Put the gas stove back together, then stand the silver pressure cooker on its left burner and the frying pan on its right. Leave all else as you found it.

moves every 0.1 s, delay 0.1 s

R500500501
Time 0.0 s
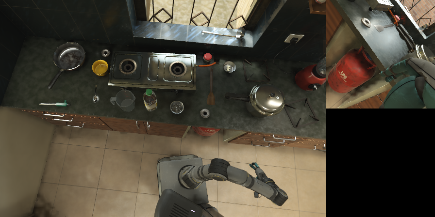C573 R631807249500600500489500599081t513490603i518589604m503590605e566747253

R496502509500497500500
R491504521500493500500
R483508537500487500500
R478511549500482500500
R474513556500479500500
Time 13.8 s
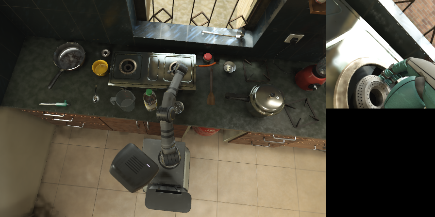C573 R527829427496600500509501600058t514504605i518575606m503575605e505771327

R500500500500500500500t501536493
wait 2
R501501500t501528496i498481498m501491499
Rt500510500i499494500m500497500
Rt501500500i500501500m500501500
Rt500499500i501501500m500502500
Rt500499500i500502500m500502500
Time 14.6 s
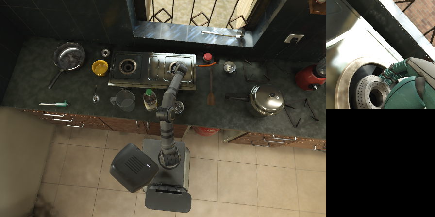C573 R527829427496600500509500600063t514501605i518577606m503576606e505771327

Rt500499500m500503500
hold
Rm500503500
Rm500504499
hold
hold
Rm500505500
R500500500
Ri500500501
Rm500505500
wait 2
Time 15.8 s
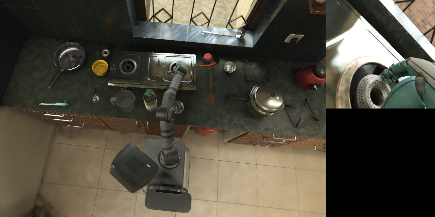C573 R526829427496600500510500600065t514501605i518579606m503578606e505770327

R501486500m500505499
R500471500
R498456500501503501500i500499499
R494451500502506503500t500499500m500500499e495493494
R489458500504511506500t499498500i500501499m500498500
R484469500506515508500
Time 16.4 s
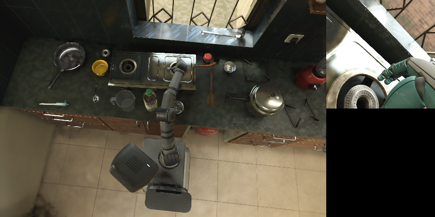C573 R525814427494600502514499599067t514500605i518578606m503582605e504768324

R483477500507518509500m500498501
R482480500507519509500i500501500
R482480499507519509500
R482481499507519509500
R484482499507517508500
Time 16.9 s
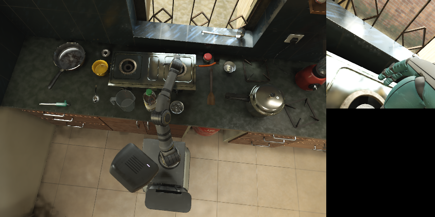C573 R517803427483597516542493591069t513499605i518580605m503580606e495763319

R486485500505514507500
R489489500504511505500
R491491500503509504500
hold
R498497500
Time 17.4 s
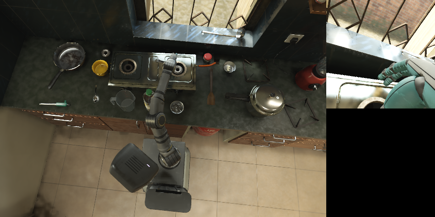C573 R511798427478594527559491580069t513499605i518580605m503580606e490763316

R500499500
hold
hold
B500502500
B501508500
B502516500
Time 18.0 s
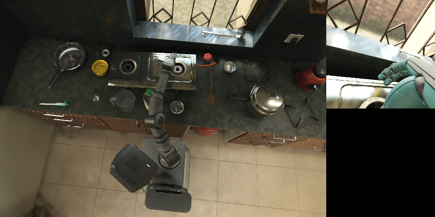C573 R510797427478594527560491579069t513499605i518580605m503580606e489763316

B503525500
B503533500
B504541500
B505548500
B506554499
